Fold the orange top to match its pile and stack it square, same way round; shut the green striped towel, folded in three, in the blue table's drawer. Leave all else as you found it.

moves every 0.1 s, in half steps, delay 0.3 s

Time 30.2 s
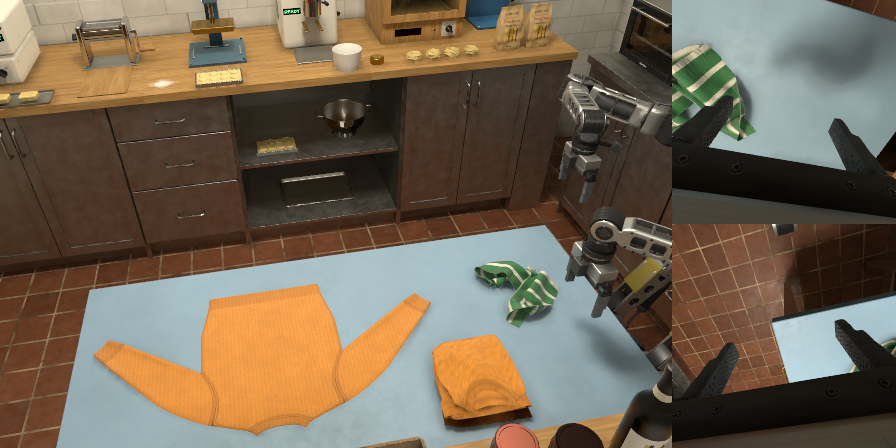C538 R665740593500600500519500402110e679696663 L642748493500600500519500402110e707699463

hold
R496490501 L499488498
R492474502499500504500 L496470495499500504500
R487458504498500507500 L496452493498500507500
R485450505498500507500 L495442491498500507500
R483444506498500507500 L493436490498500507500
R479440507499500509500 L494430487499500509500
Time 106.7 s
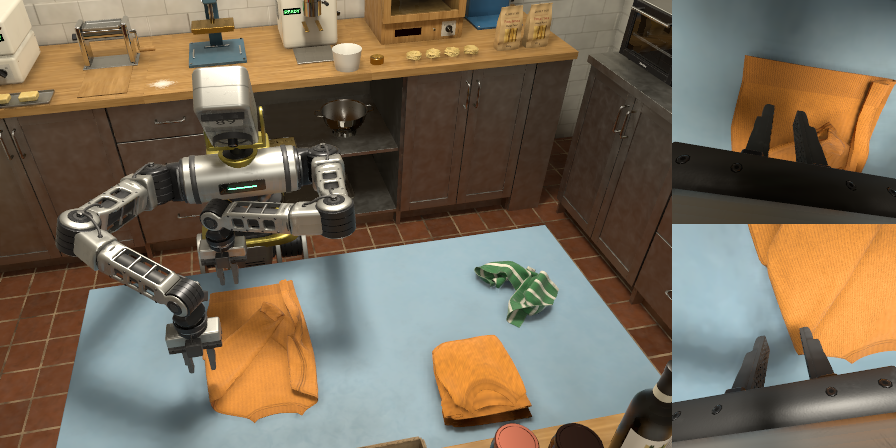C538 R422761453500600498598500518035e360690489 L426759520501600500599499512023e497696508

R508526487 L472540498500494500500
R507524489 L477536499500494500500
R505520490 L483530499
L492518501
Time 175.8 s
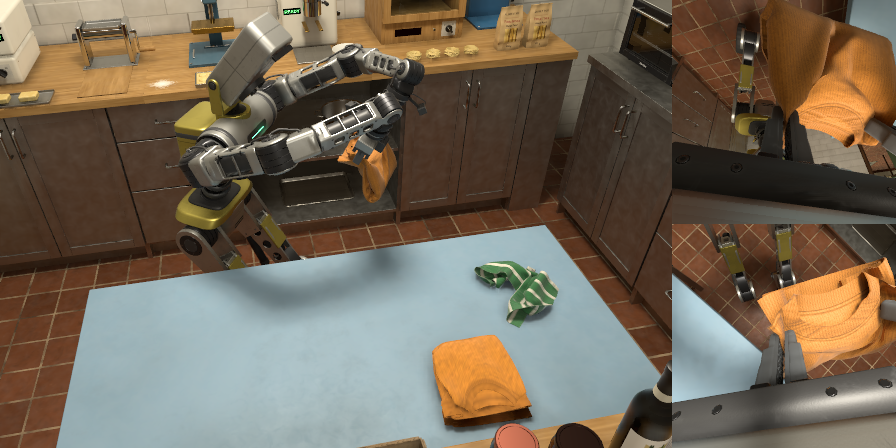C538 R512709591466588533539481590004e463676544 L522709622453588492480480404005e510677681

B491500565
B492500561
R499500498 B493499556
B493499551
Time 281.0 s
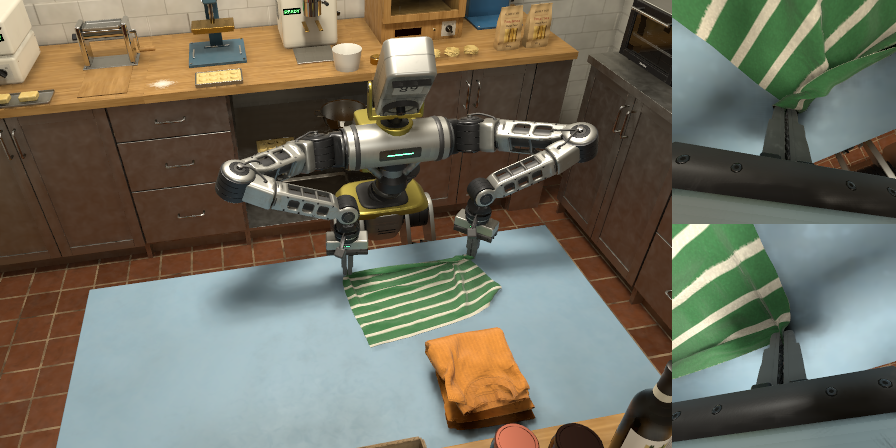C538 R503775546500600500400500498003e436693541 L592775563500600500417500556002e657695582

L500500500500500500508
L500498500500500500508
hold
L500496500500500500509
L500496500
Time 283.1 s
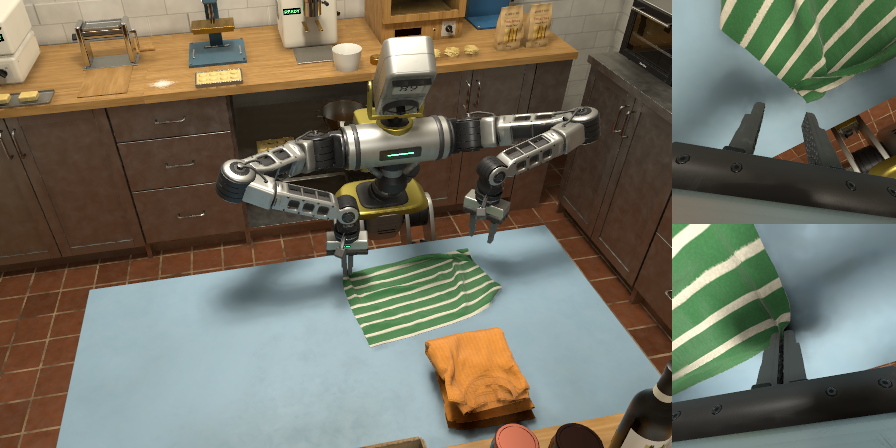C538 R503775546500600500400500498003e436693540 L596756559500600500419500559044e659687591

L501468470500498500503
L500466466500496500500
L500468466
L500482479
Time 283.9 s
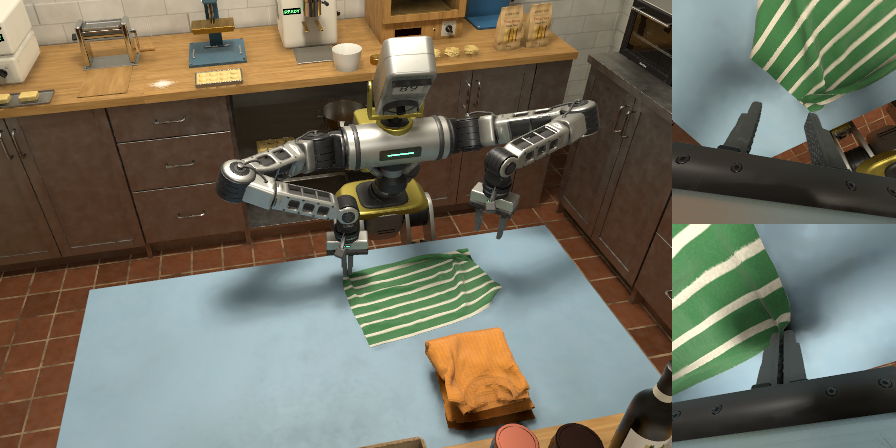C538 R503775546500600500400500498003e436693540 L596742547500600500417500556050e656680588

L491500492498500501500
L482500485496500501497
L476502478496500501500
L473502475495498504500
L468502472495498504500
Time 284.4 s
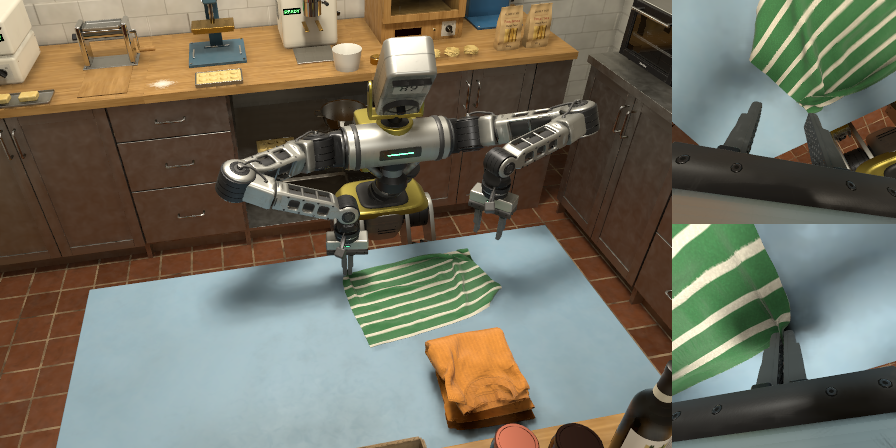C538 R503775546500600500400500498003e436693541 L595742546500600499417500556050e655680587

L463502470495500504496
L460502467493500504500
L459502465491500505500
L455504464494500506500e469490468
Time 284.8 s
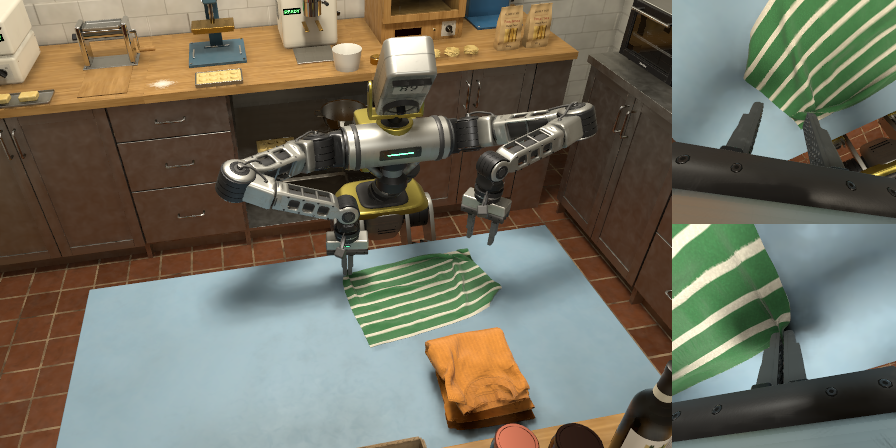C538 R503775546500600500400500498003e436693540 L588742540498600495417501555043e651679581

L452506461494498506495
L449506458491498505500
L447506458491500505497
L444506455491500505500
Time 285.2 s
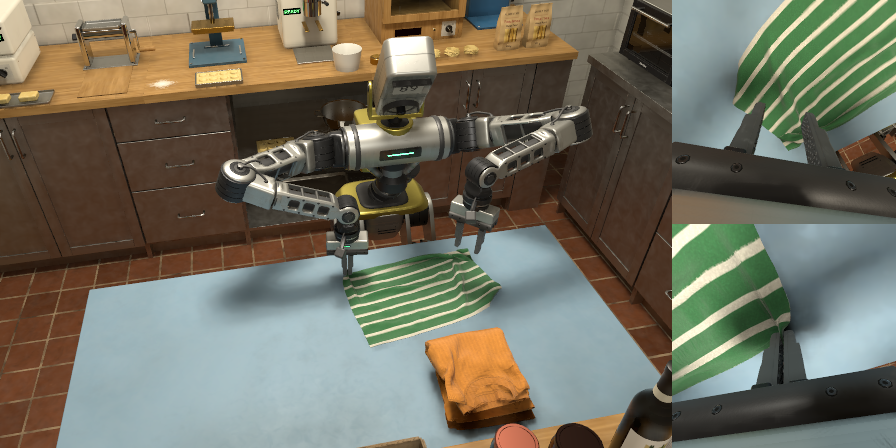C538 R503775546500600500400500498003e436693540 L579743532494599490417500555038e645677574

L441508454491498505500
L439510453492498507500
L437514453492498507496
L434516452489498506500
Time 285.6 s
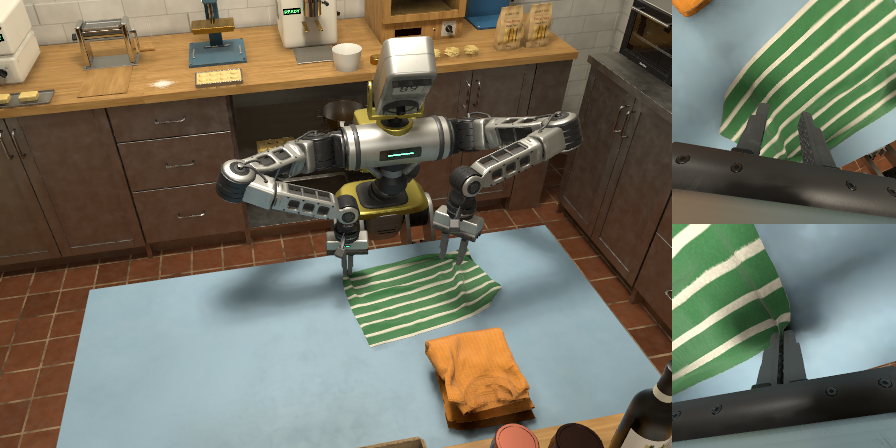C538 R503775546500600500400500498003e436693541 L567744522490598484416501554035e636677565

L430520451489498506500
L429522449492498507500e436514466
L432526451492498507496
L434528452491498505500
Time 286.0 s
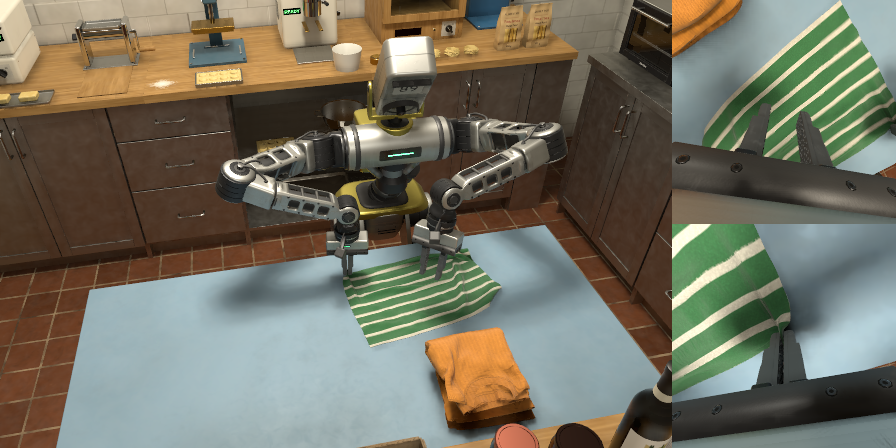C538 R503775546500600500400500498003e436693541 L552747511487596477415501553031e625679556

L436530451491498505500
L441530454491500505500
L446532456493500504500
L449534458495500504500
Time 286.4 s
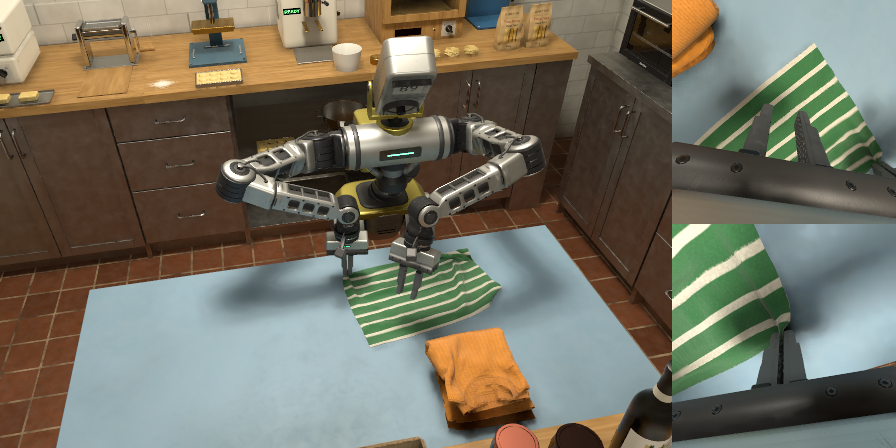C538 R503775546500600500400500498003e436693540 L537753500483594472414500552027e610684549

L452538461494500502500
L457538463
L462538466496500501500
L467536471
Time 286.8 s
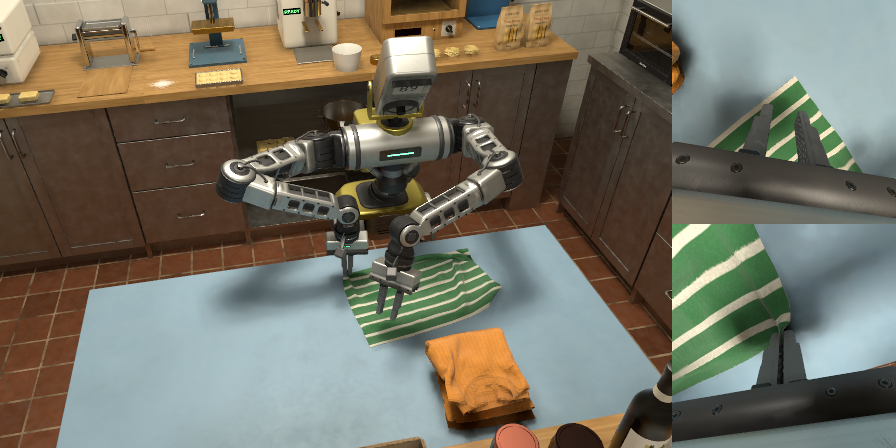C538 R503775546500600500400500498003e436693540 L525761491480592467414500552027e598692545

L473530475497500503500
L482518485
hold
hold
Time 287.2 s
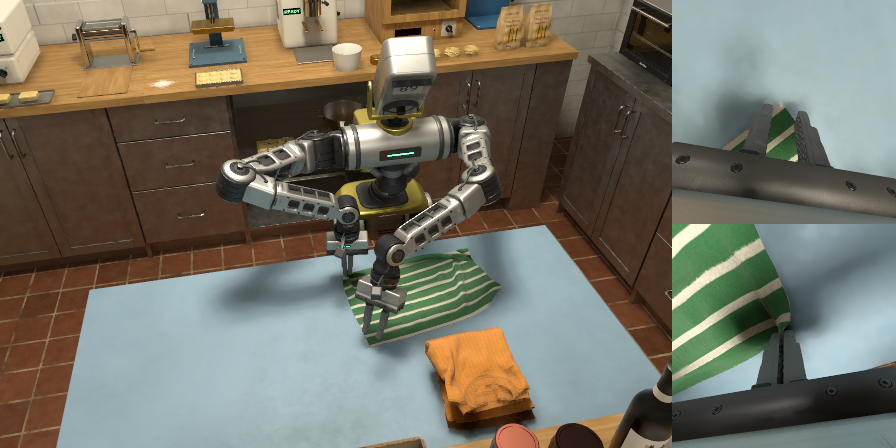C538 R503775546500600500400500498003e436693540 L517769484480592466414500552027e586700543

hold
L505500503501498497500
L511502507503496497500
L513506508506496498500
L513508506506494498500
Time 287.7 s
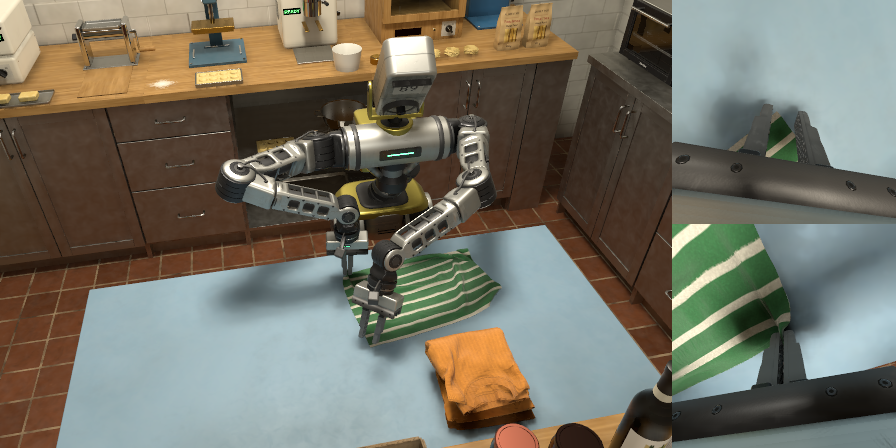C538 R503775546500600500400500498003e436693541 L515770482479591465414500552027e583703543

L508512506505494496500
L506514504505496496500
L503516501
L501516502
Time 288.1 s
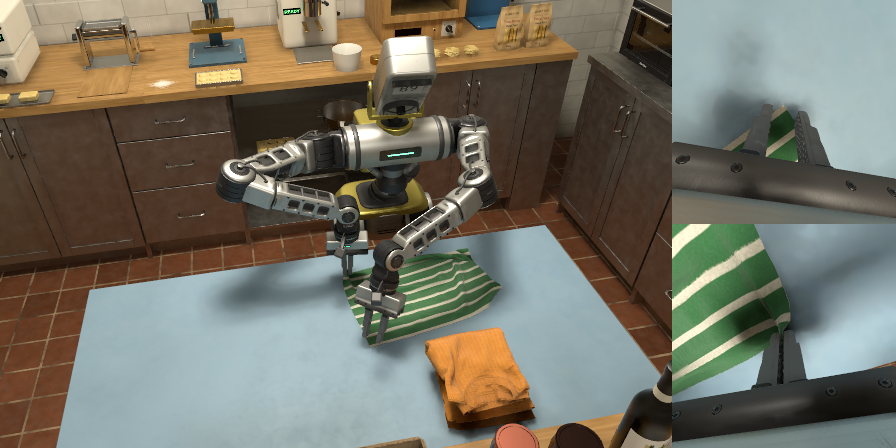C538 R503775546500600500400500498003e436693541 L518771484482593467413500548027e584703543

L499512503
hold
hold
L499498498500500500497
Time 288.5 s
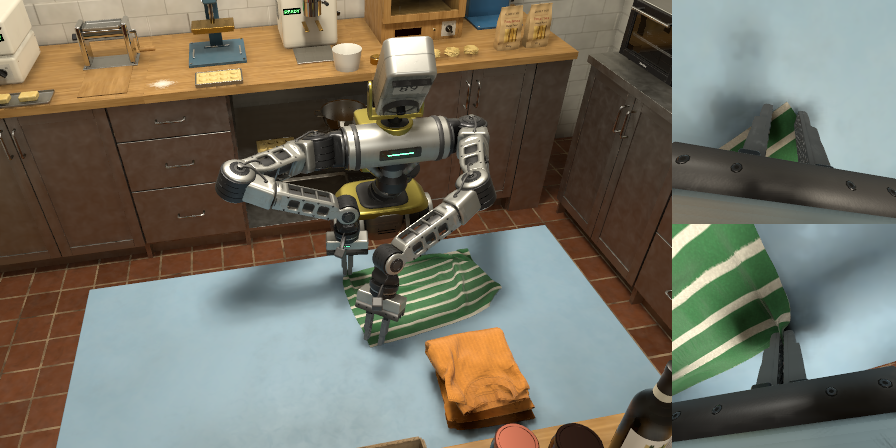C538 R503775546500600500400500498003e436693541 L519775484484594469412500547027e583705543

L499498498500500500509
L500500500
hold
L500502500
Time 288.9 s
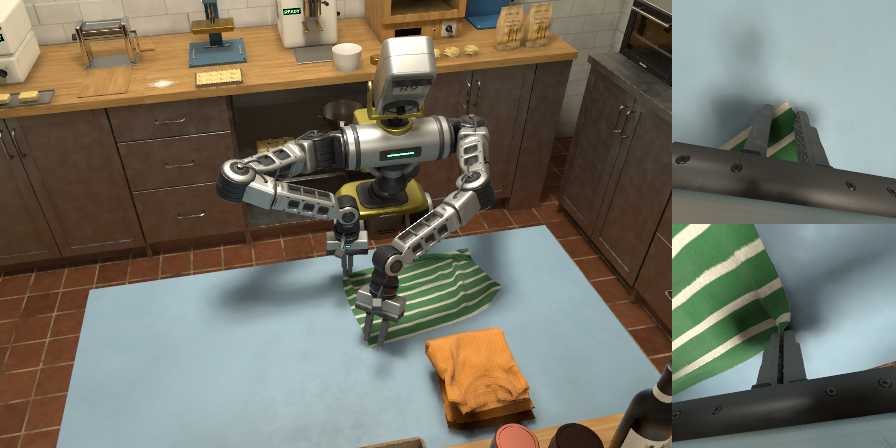C538 R503775546500600500400500498003e436693541 L518775484484594469412500547024e583705543

L499504498
L499506498
L499506498
hold
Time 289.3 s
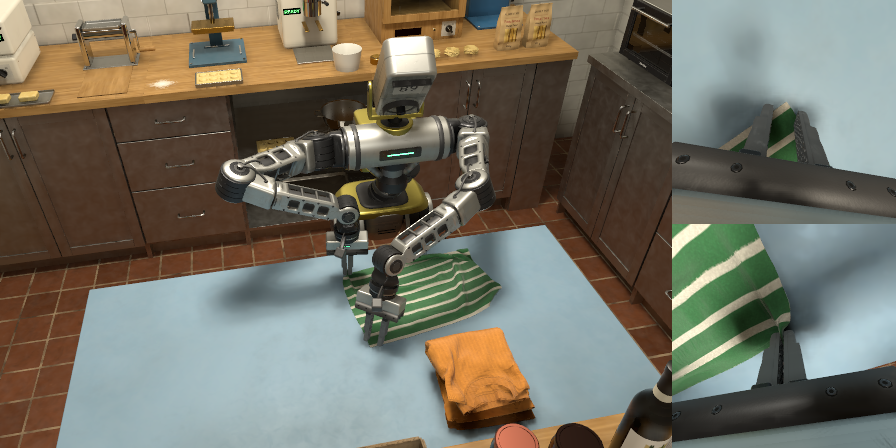C538 R503775546500600500400500498003e436693541 L518775484484594469412500547026e583705543

L500506500500500500492
hold
hold
hold
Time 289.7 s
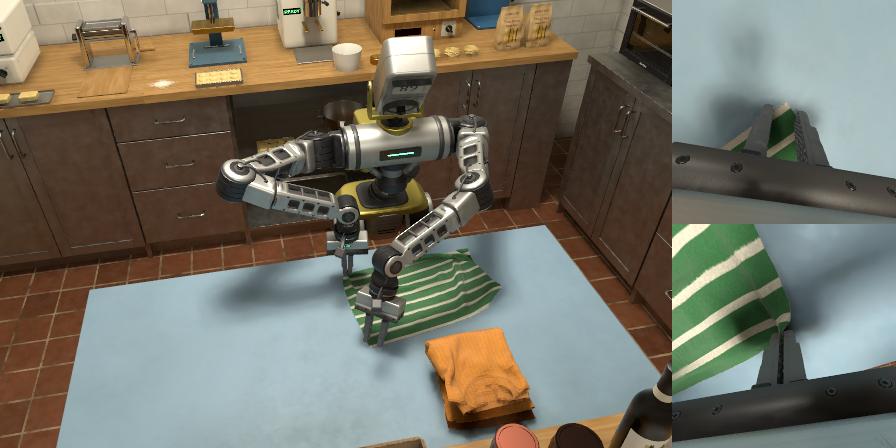C538 R503775546500600500400500498003e436693541 L518776484484594469412500547026e582705543

L502508499
hold
hold
hold
L502506499
hold
hold
L502508499
hold
hold
hold
hold
hold
hold
hold
L502506499
hold
L502508499
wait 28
L502506499502500499491
hold
L500508500
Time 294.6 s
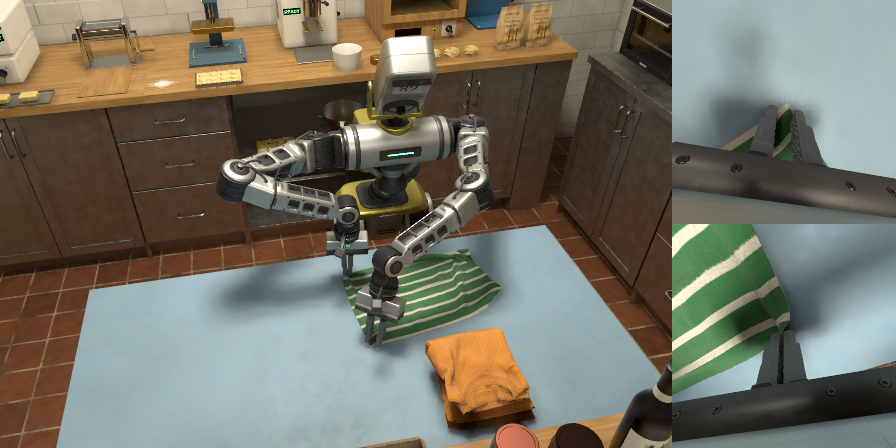C538 R503775546500600500400500498003e436693541 L518776484483593469412500547018e582706543

hold
L500506500499500498495
hold
hold
hold
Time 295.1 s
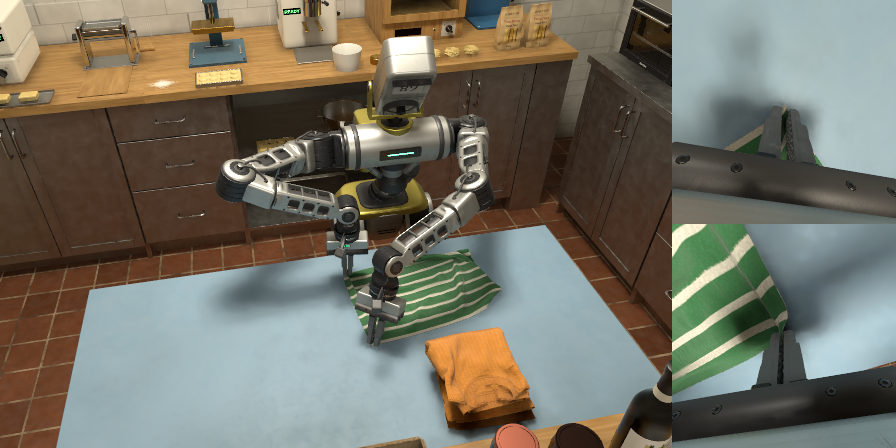C538 R503774546500600500400500498003e436693541 L518776484483594469412500547008e582706543

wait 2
R506490500 L504494501
R510480499 L507482502
R515472500 L508470499
R515470500 L509464501501500502500
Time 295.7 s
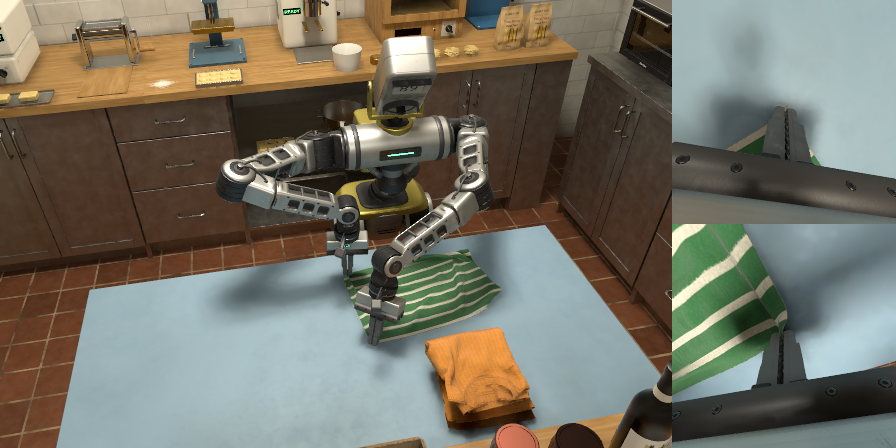C538 R503774546500600500400500498003e436693541 L518776484484594469412501547002e582706544

R515466500 L509462503
R516460499 L511458501
R519456500 L513452502
R519452500 L515446501
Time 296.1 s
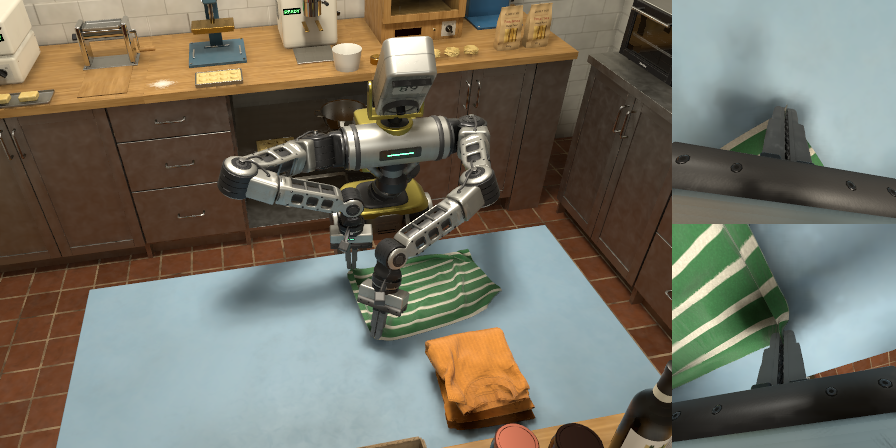C538 R506768546500600500400500498003e438690540 L520769484483594469412500547002e585702543

R520446502 L517442501498500501500
R520440502e513462506 L520440502
R520434502e514458510 L520436504497500499500
R520430502 L520430502
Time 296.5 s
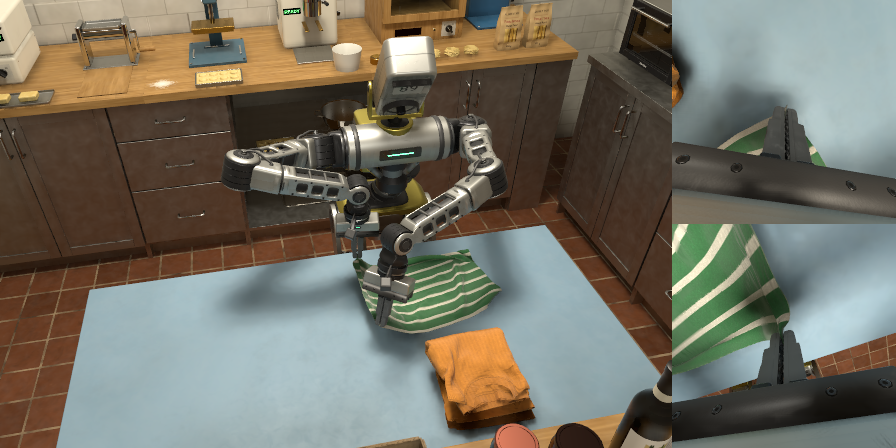C538 R510759546500600500400500498003e441685540 L523760485483594469412500547002e589696544

R518428503 L518428503
R515428501 L517428501498500501500
R513428502 L513428502496500499500
R509428501 L509428501493500498500
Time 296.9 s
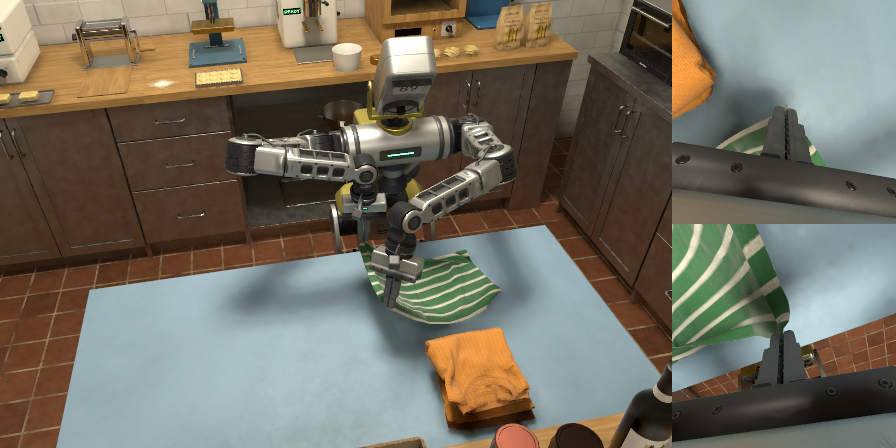C538 R515743546500600500400500498003e443676542 L528743485484593467412501547002e594687545

R507428502497500499500 L507428502493500498500
R507426502e507468521 L506426500493500498500
R506426500498500501500 L508426499493500498500
R506428500 L506426500491500499500
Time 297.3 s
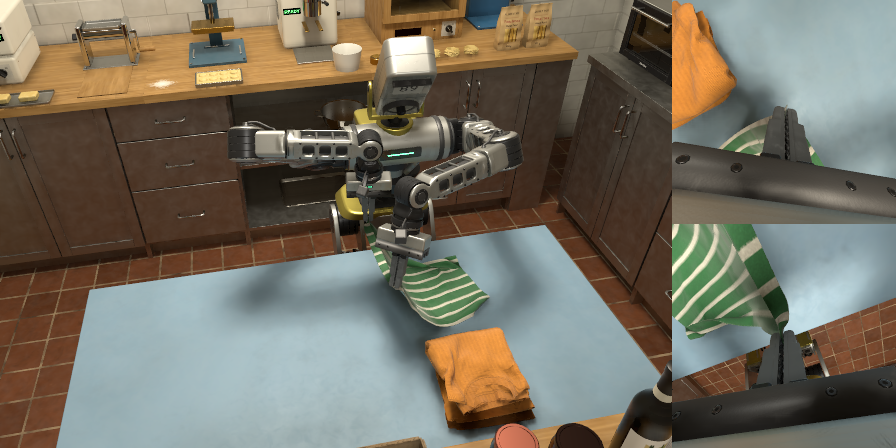C538 R517726547500600500400500498003e445670544 L530727486484592464412504547002e597680548

R504430501498500501500 L504430501491500499500
R503432501497500499500 L501432502493500498500
R500434500497502499500 L500434500493500498500
R497436499496502499500 L497434499491500499500
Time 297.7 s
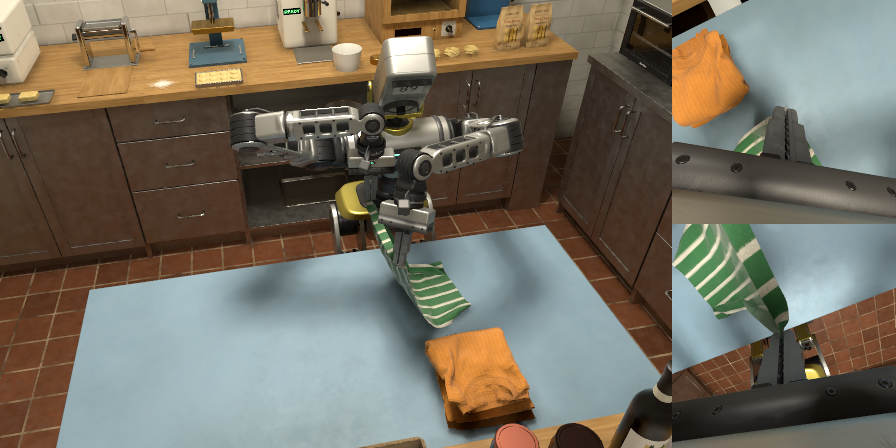C538 R519710547500600498400500498003e446664548 L532711486485590458412507547002e597672551

R496440499 L496438499491500499500
R493442498496500499500 L493442498491500499500
R491444497e504482518 L491444497491500499500
R491446497498500501500 L489446499493500498500
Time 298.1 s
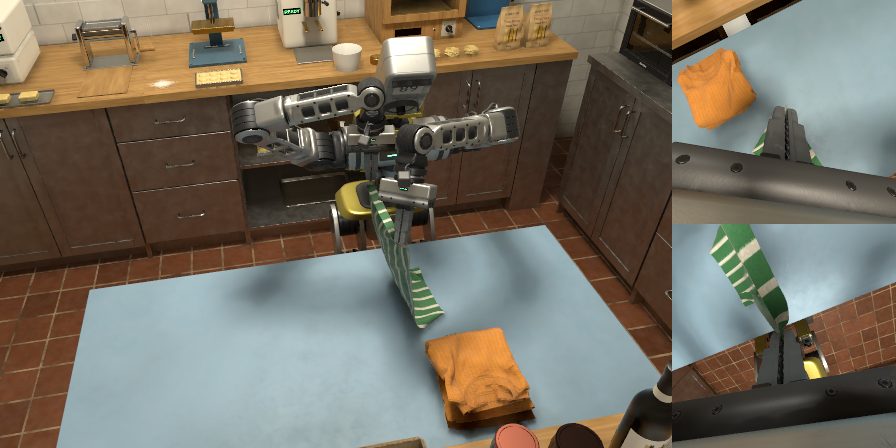C538 R518695547501600495400501499003e448659551 L531696486486587453412511546002e594666555

R489450497496500501500 L489450499493500498500
R489454497 L487454498493500498500
R489458497497500499500 L487458498494500500500
R489462497497500499500 L487460498494500500500
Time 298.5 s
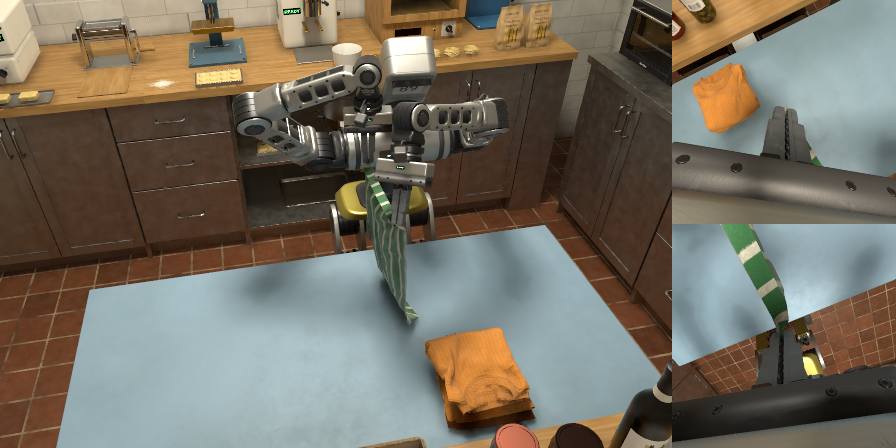C538 R516683547501600493400501499003e449656555 L529683486487585448412515545002e589662558

R489466499497500499500 L489466497496500499500
R489472499e499488517 L491472497496500499500
R493484498498500501500 L495482497
R497494499
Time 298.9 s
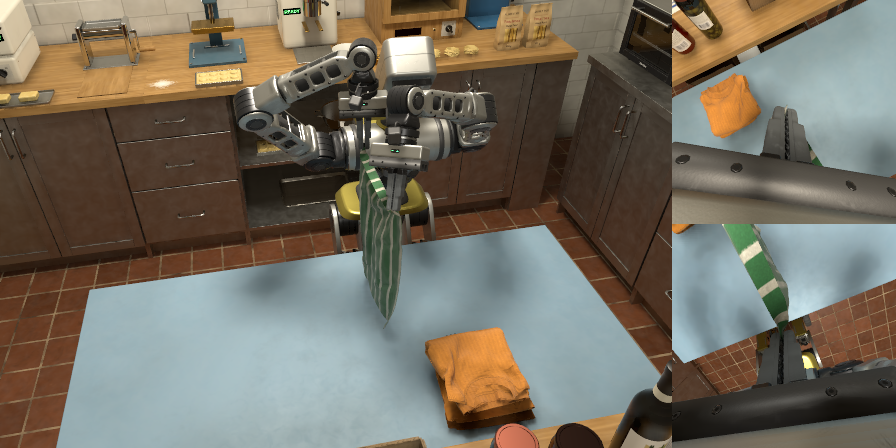C538 R514674546502600491400502498003e450654557 L527674485488582444412517545002e582660560

hold
hold
hold
hold
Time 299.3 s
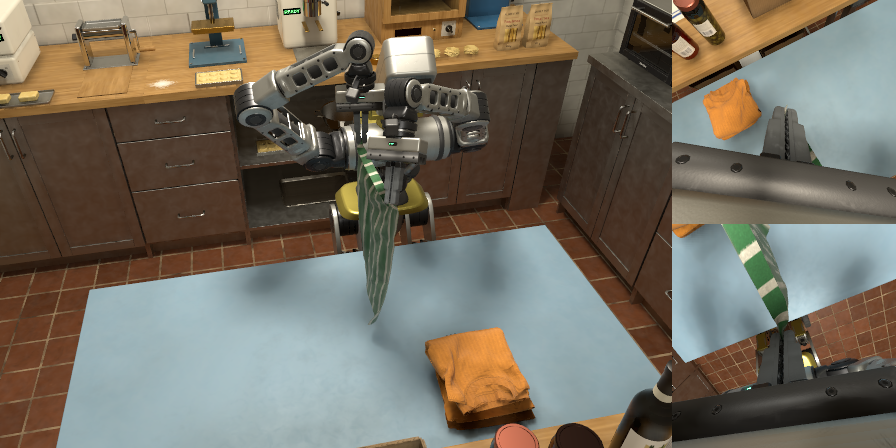C538 R513670546502600490400502498003e450652559 L526671485488581443412518544002e577660562

hold
hold
hold
hold
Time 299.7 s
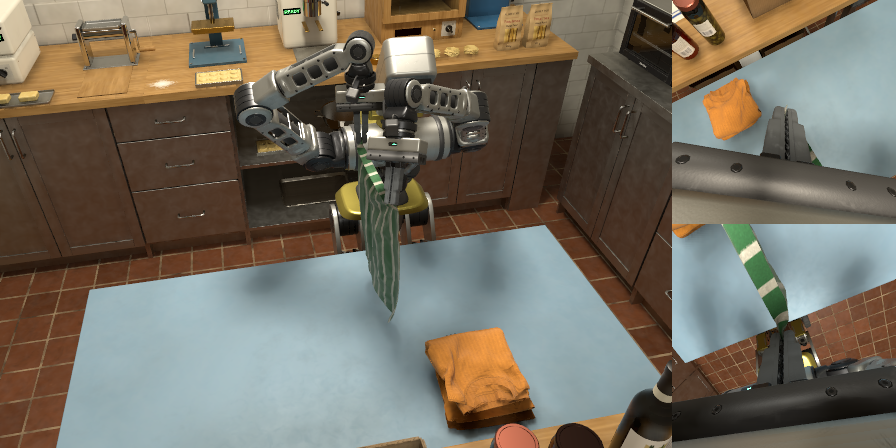C538 R513670546502600490400502498003e450652559 L526671485488581443412518544002e577660562

hold
hold
hold
hold
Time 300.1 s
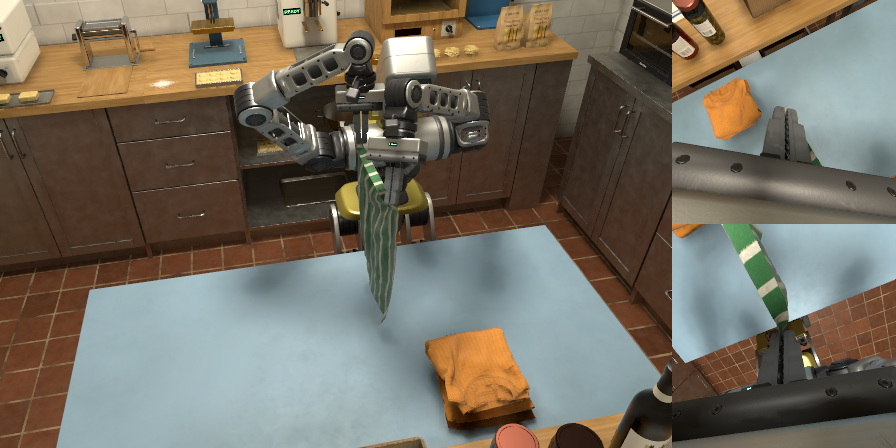C538 R513670546502600490400502498003e450652559 L526671485488581443412518544002e577660562

hold
hold
hold
hold
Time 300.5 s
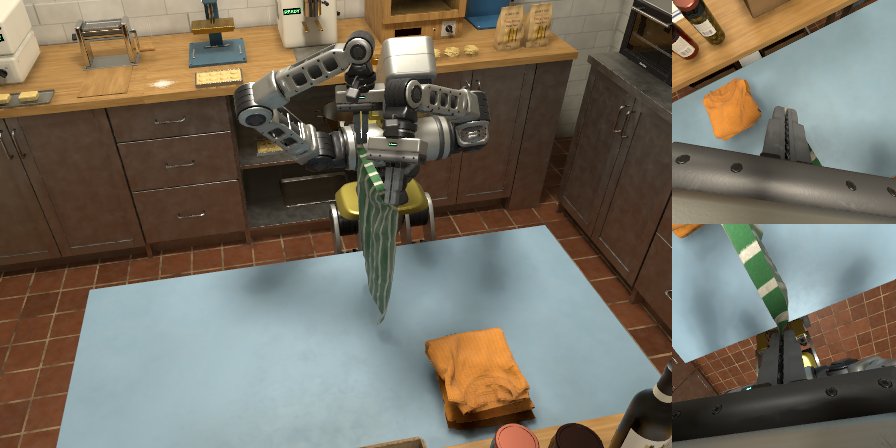C538 R513670546502600490400502498003e450652559 L526671485488581443412518544002e577660562

hold
hold
hold
hold
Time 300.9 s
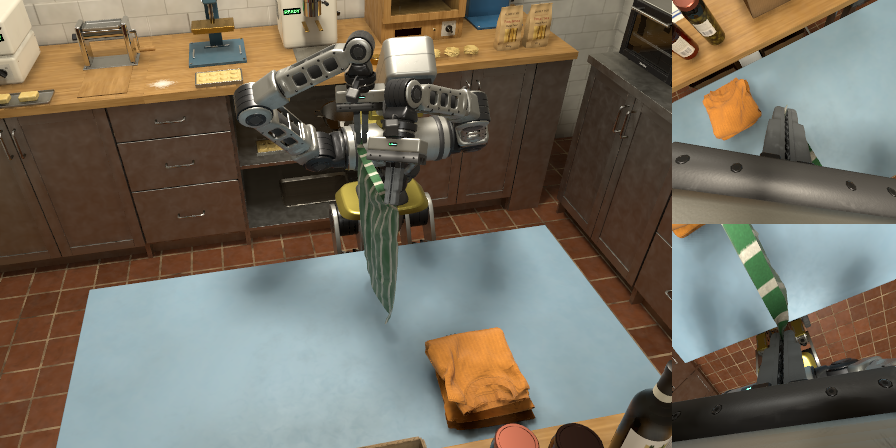C538 R513670546502600490400502498003e450652559 L526671485488581443412518544002e577660562

hold
hold
hold
hold
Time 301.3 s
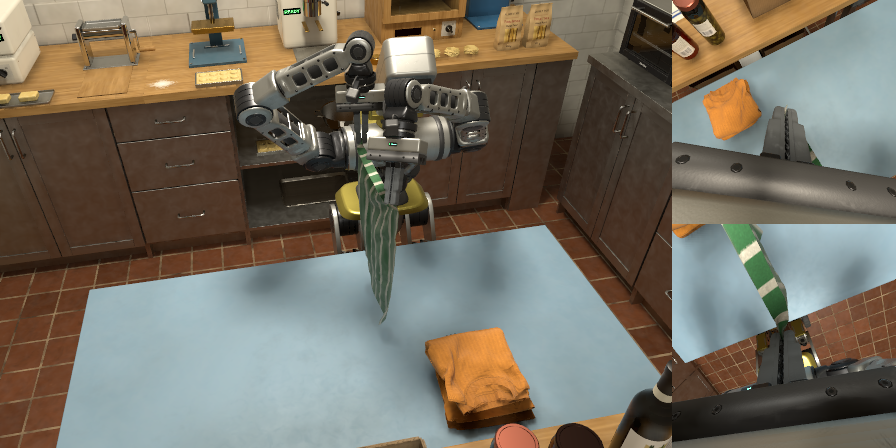C538 R513670546502600490400502498003e450652559 L526671485488581443412518544002e577660562

hold
hold
hold
L503500501
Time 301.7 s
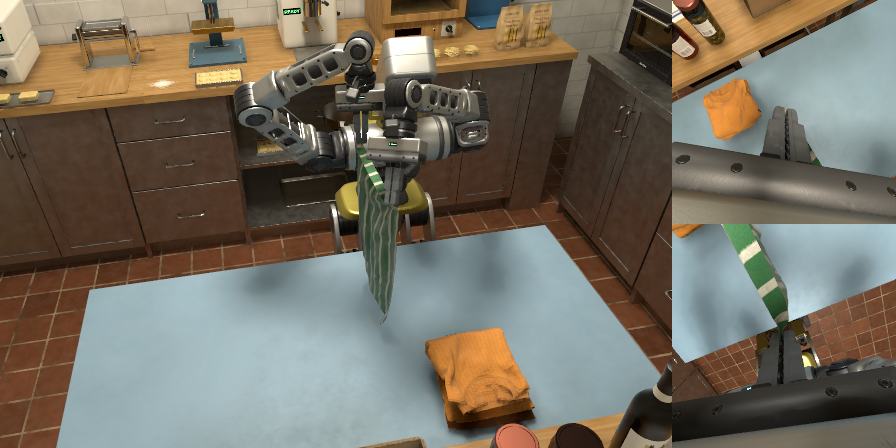C538 R513670546502600490400502498003e450652559 L526671485488581443412518544002e577660562

R502500499500494500500 L516500503502492499500
R503500497498486501500 L533498506503486501500
R503500497499482503500 L545498511504482505500
R505500496499478503500e504498499 L551498515506480504500
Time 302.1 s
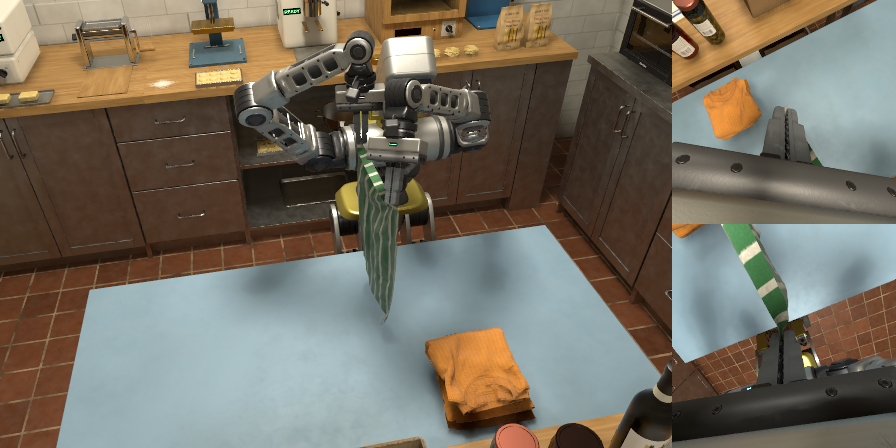C538 R513670546502600490400502498003e450652559 L526671485488582443412518544002e578660562

R504500494499476503500 L554498516508476504500
R503500495497476503500 L555498520508474506500
R504500494497474503500e503502497 L560500523506474506500
R504500494497472503500 L562500524508472506500
